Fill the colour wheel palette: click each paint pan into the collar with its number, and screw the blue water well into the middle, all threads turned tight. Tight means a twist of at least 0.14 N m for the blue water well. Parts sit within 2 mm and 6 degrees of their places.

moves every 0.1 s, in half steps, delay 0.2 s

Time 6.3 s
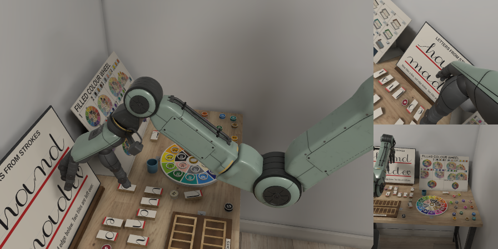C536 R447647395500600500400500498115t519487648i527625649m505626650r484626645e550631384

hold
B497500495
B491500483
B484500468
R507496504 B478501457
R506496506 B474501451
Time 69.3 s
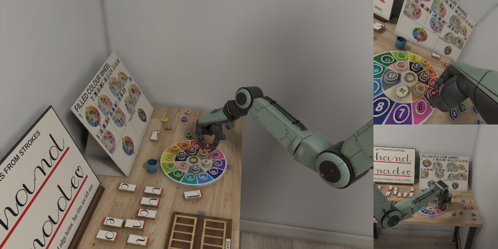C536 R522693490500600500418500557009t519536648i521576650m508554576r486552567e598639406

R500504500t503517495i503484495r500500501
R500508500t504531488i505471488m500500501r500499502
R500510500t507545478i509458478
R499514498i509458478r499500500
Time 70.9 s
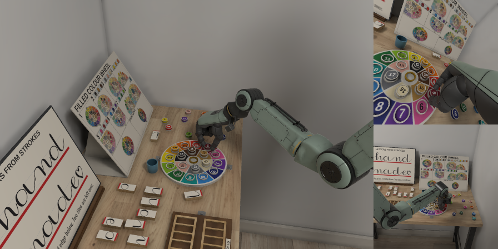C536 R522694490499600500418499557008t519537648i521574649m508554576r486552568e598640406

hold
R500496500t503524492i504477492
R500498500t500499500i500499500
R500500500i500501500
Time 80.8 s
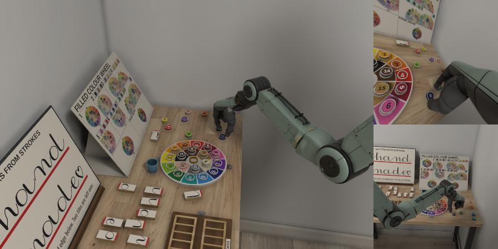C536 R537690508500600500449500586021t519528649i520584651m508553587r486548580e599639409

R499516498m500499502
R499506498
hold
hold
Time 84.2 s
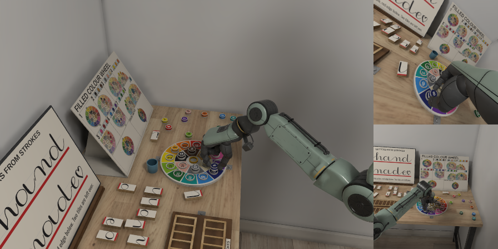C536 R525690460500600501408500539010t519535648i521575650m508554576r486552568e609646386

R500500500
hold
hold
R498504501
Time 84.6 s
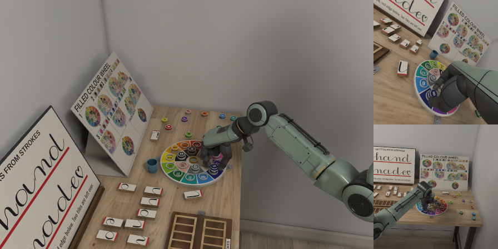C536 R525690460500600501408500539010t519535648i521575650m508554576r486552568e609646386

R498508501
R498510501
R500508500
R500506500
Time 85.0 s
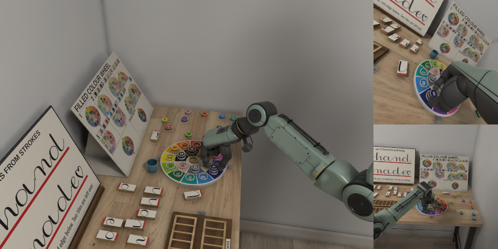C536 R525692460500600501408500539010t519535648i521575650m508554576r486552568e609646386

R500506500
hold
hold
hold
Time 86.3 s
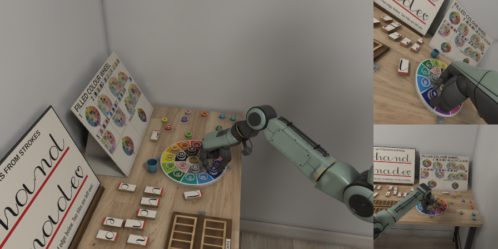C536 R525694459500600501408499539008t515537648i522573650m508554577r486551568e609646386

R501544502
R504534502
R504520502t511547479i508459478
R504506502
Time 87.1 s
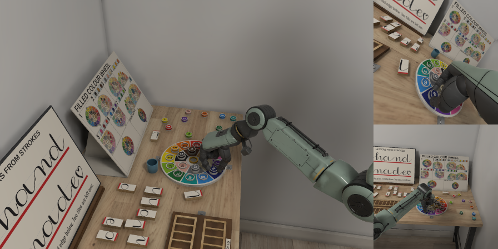C536 R525694459500600500408500539008t515536648i522573649m508554576r486552567e609646386

Rt509540483i506463482
Rt507531489i505472488
R502496503t502511497i501490497
R502498503t501500500i501500500
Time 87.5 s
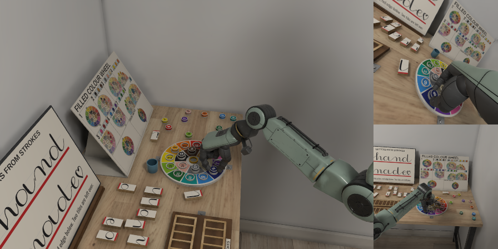C536 R525694459500600500408500539008t514536648i521573649m508554576r486552567e609646386

Rt500500499i501501500
Rt500500499
Rt500499500i500500499
R501494502t500497500i500501499
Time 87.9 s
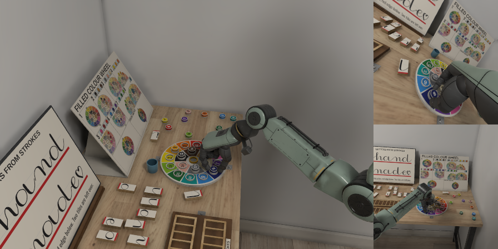C536 R525694460500600500408500539012t515534648i522576650m508554576r486552567e609646386

R500472500502502499500t502493501i499506500m500499504r500499503
R502452506503504498500t503494500i498510500m500499507r500499506
R505446531505506496500t504497500i498507500m500501508r500499506
R511448562506508498500i499502500m500500507r500499507
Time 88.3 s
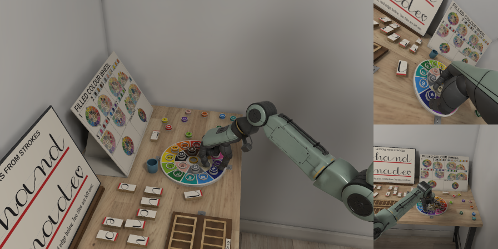C536 R525689460501600501408500540018t516529648i521579649m508553578r486551569e609646386

R515464594508510497500m500500503r500499505
R520484615506510495500m500500503r500498505
R522492621508512494500m500500503
R522494621511514494500
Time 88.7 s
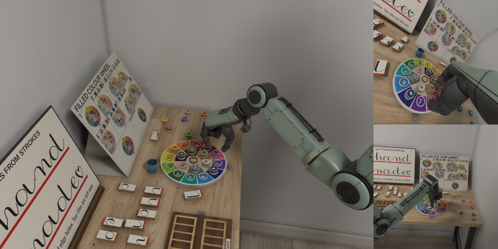C536 R528680479504600506412500547022t519528648i520584650m508553585r486549578e603643397

R522496621512514493500m500500502
R522500621512514493500m500500502
R521502622512514493500
R521504622514516492500
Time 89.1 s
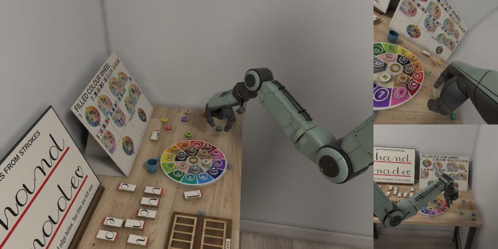C536 R533679503509599512416501555021t519528648i520584650m508553588r486548579e599638409

R520506617514516492500
R518510611511514492500
R516518595510510493500
R513530575509508496500
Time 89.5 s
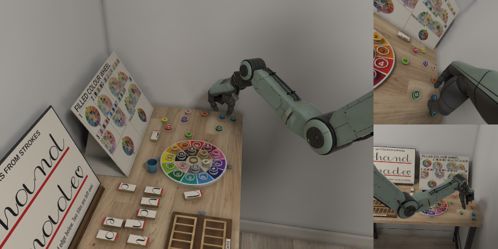C536 R538681530516597518423501564021t519528648i520584650m508553589r486548579e593629425

R507540547508506497500
R502544519
R498534501503500500500
R500520500r500501501
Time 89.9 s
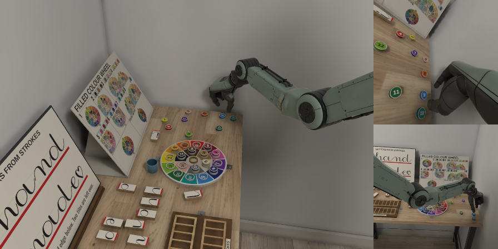C536 R540688544521595521427501568021t519528648i520584650m508553589r486548579e589618438

R500508500r500500501
hold
hold
R500502500
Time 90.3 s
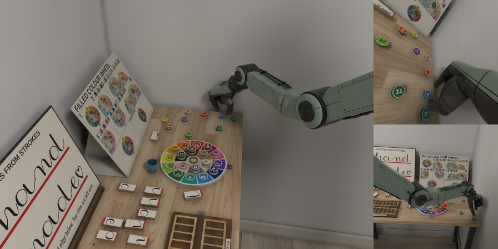C536 R540691544520595522427500568021t519528648i520584650m508553589r486548579e589618438

R500512497
R501522494r500501501
R501524494
R500520497r501500500
R499512498r500500499
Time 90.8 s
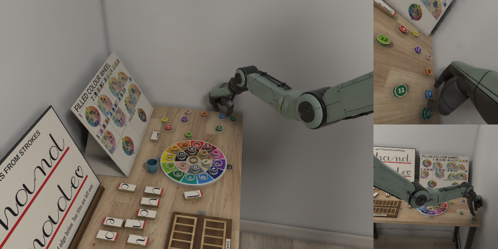C536 R541693544520595522427500568021t519528648i520584650m508553589r486548580e589618438

R500506500
R500502500
hold
hold
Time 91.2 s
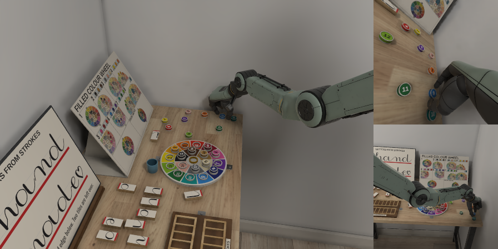C536 R541696544520595522427500568021t519528648i520584650m508553589r487549580e589618439

hold
Rt501502501i500498501
R499498498t500506501i500495501
Rt501509500i501492500
R500500500t500511500
Rt500505500i501494500
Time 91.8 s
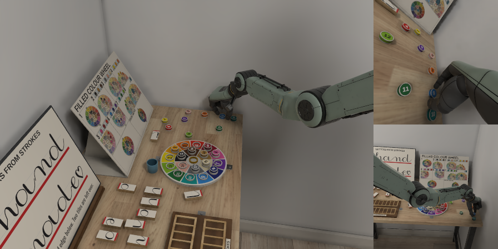C536 R541696543520595522427500568016t519531649i520581651m508553589r486549580e589618438

R500496500t500500499i500497499
R502478499500498500500t501504498i501492498m500500498r500500498
R499456496500496500500t502510496i502488496m500499496r500500496
R495440484500496500500t502513497
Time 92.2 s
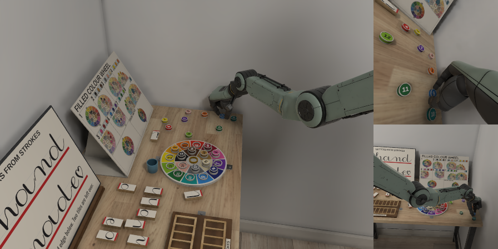C536 R541696543520595522426500568011t519535649i521577650m508553590r486549580e589618438

R492436469500494500500t501513497i501488497m500500496r500500497
R486446448500492500500m500500496r500500497
R476470418498492501500m500500496r500500497
R471488397497490500500m500500496r500501497
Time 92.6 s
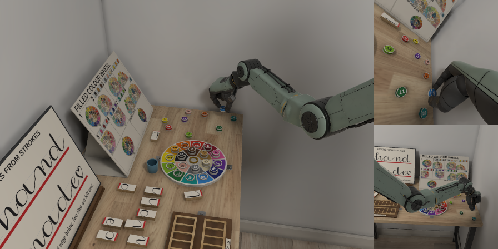C536 R539681537519595523423499564009t520536648i521576650m508552584r486549575e592625430

R468494387499488498500m500500496r500501497
R467494382499486498500
R468498379497486500500m500500497r500501497
R467500382497484500500
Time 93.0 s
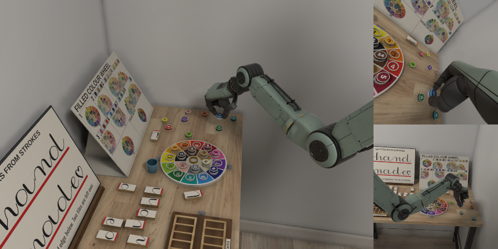C536 R532679513517595525418500557009t520536648i521576650m508552579r486550571e595636413

R467502382497484500500m500501498r500501497
R466504381500484500500
R468506379500484500500
R469508381497484500500
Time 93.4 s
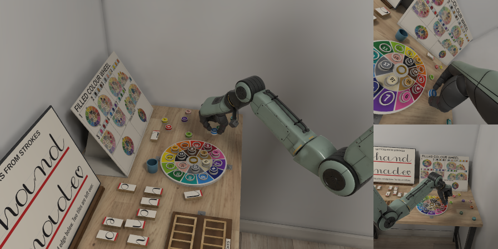C536 R526679491514595526412500548009t520536648i521576650m509553577r486551568e598641401

R467512382497484500500
R468518389497486500500
R474528405497488500500
R480536430498490501500
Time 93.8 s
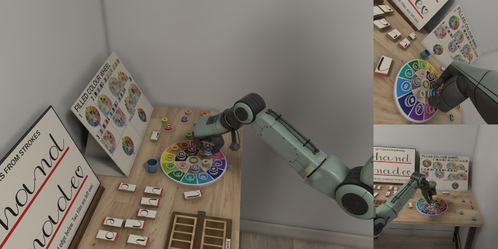C536 R519681465511595528407500538009t520536648i521576650m509553577r486551567e604645388

R491542464
R497536492
R500524500
R500510500
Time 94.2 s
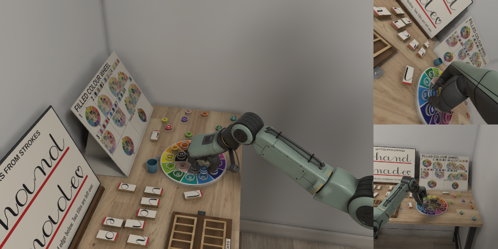C536 R516688453510595528405500533009t520536648i521576650m509553577r486551567e609646381

R500504500
hold
R500500500
hold
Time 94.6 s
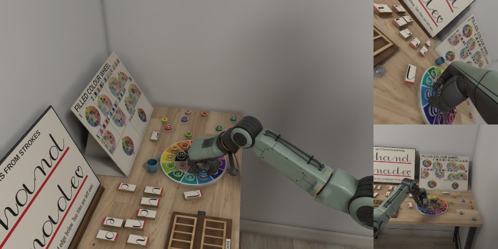C536 R516690453509596528405500533009t520536648i521576650m509553577r486551567e609646381

hold
R500504500
R500508500
R500510500
R500508500
R500506500
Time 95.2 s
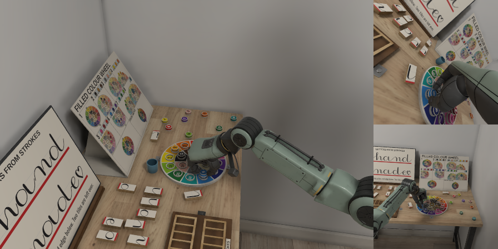C536 R516692453509596528405500533009t520536648i521576650m509553577r486551567e609646381

R500504500
hold
hold
hold
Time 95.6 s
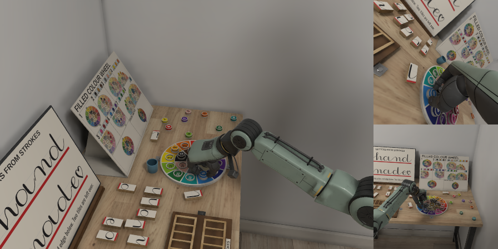C536 R516693453509596528405500533009t520536648i521576650m509553577r486551567e609646381

R500504500t502523493i504477492m500500501r500500501
R500508500t504538484i507463482r500500502
R500508500t506545479i509457477r500500501
R500512500t507546478i509456476m500501499
R500516500r500501499
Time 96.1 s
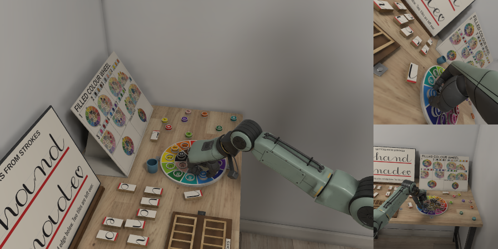C536 R516693453509595528405499533008t519537648i521574650m509553577r486551569e609646381

R500522500
R501528502
R501536502
R501542502
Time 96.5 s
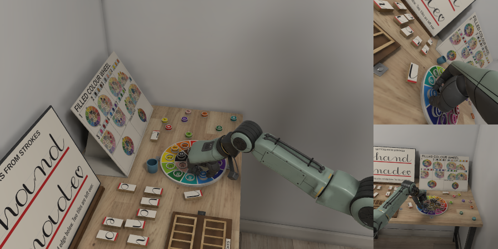C536 R516694453509595529405499533008t518537648i521574649m509554576r486552568e609646381

R501544502
R501534502
R501520502
R501504502
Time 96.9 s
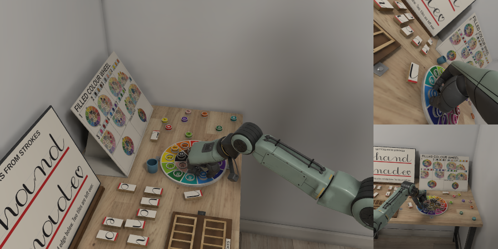C536 R516694453508595529406498533008t517536648i521573649m509554576r486552568e610646380

R503492500
R503490500
hold
hold
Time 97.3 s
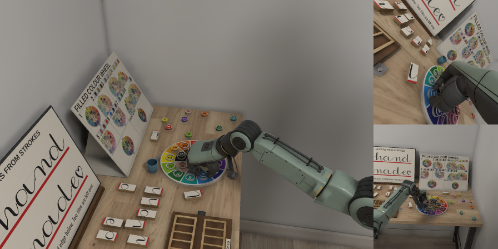C536 R516694453509596528405500532009t518536648i521573649m509554576r486552568e610647381

R501494502t505536485i506466485
R500496500t501513497i502488497
R500498500t500499500i499500500
Ri499500500
R501498502t500500499i500500499
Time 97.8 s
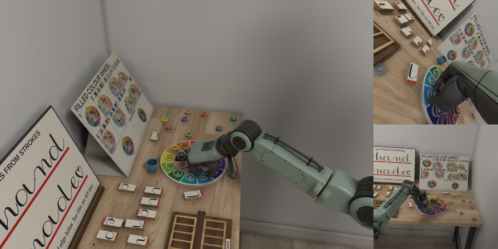C536 R516694453509596528405500532009t518536649i522574650m509554576r486552568e610646381

R501492502t500500499i500500499
R501474502t500498499i500502499
R504456505497502500500t501492500i499507500m500499503r500499503
R512446526t501494501i499508501m500499504r500499506
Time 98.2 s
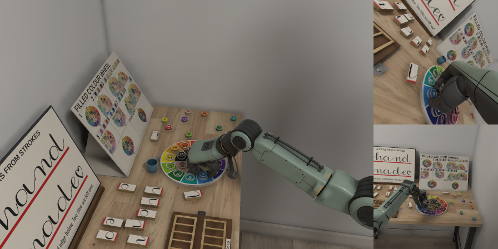C536 R516692453509596528405500532012t518534648i521576649m509554576r486552568e609646381

R522446553497502500500m499500507r500499506
R534462582496504501500t501500500i500501500m499500507r500499506
R542480603496504501500m500501505r500498505
R545490611496504501500m500500503r500498505
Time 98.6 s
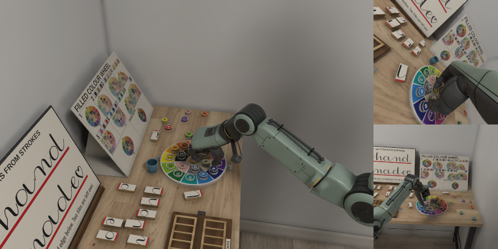C536 R519681461509596526406500534022t519528649i520584650m508553582r486551574e606645386

R546492613498506501500i499500500m500500503
R546494613498506501500
R545496611497506502500m500500502
R545498611497506502500m500500502
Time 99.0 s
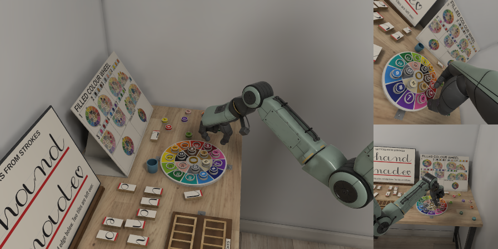C536 R529679486509597523407500537021t519528648i520583650m508553587r486548579e602642400

R547500610496506501500
R547504610m500499502
R545506611498504501500
R544508607497506502500
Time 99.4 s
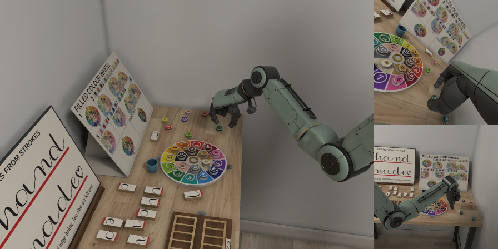C536 R538679507509598519409500541021t519528648i520584650m508553589r486548579e600637413

R542508601497506502500
R535520584498504501500
R527532567501504502500
R515540541
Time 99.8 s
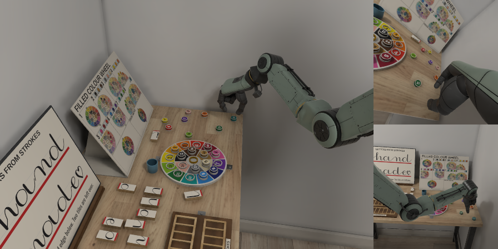C536 R549681533508599515410501544021t519528648i520584650m508552590r486548579e600624436

R506542515
R500532500502500499500
R498518497
hold
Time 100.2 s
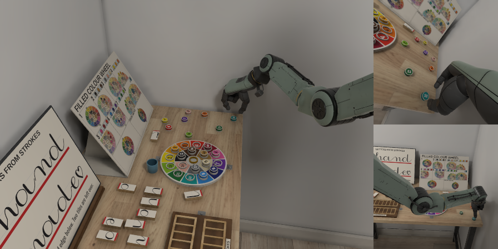C536 R552688541507599515411500545021t519528648i520584650m508552590r486548579e600619441

R499502498
hold
hold
R499502498
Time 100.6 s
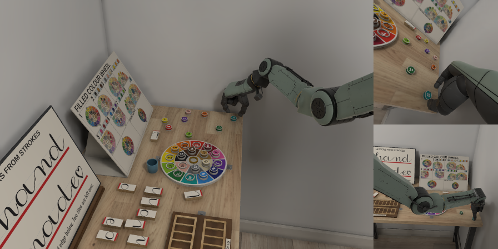C536 R552691541508599515411500545021t519528648i520584650m508552590r486548579e600619441

R502510496
R502520493
R501522494
R500520497
R500512500
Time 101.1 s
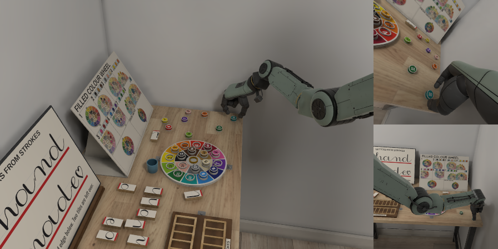C536 R552694540508599515411500545021t519528648i520584650m508552590r486548579e600619441

R500506500
R500502500
hold
hold
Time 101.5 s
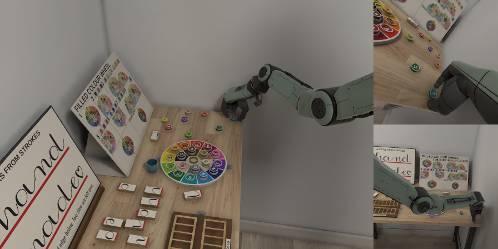C536 R552696540508599515411500545021t519528648i520584650m508552590r486548579e600619441

Rt500502500i500498500
Rt500506500i501495500
Rt500509500i501491500
Rt500510500i501490500
Rt500502500i500498500m500500499
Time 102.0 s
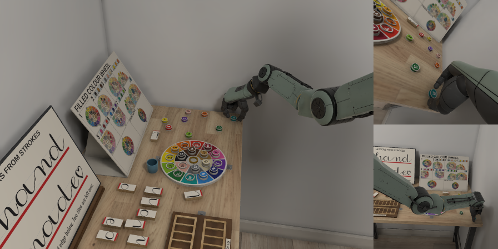C536 R552696540508599515411500545016t520532648i520581650m508552590r486548579e600619441

Rt501506498i501494498m500500497r500500497
Rt501510496i501490496m500499496r500500496
Rm500500496
Rt501512497i502489497m500500496r500500497
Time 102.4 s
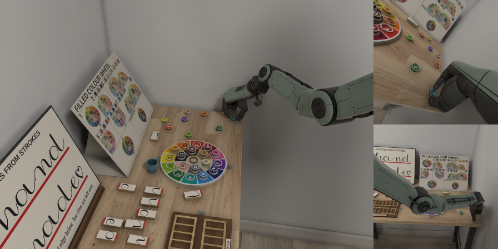C536 R552696540508599515411500545010t520536648i521576650m508552588r486549578e600619441

Rm500500496r500500497
Rt501511498m500500496r500500497
Rm500500496r500501497
R500486500m500500496r500501497
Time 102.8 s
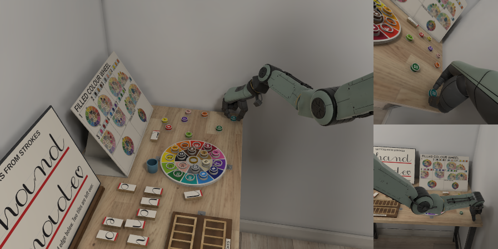C536 R552696540508599515411500545009t520536648i521576649m508552582r486549573e600619441

R502464499
R494446489m500501497r500501497
R485438474
R476438458
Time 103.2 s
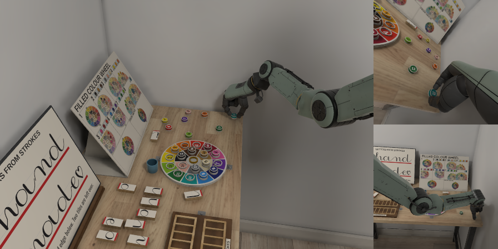C536 R552689539508599515411500545009t520536648i521576649m508552578r486550570e600621439

R462458431m500501498r500502498
R448478407
R441490390
R438492386
